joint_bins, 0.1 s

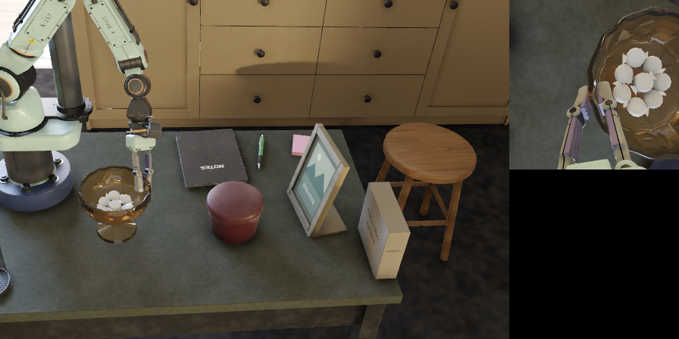R joints -73 29 22 139 41 10 45, 124 254 109, 50 3 -87, 55 -79 29, 9. Camera 1092 327 946, -76 12 -63, 11 99 6

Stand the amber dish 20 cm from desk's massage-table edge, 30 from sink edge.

127 128 128 128 128 128 129 0
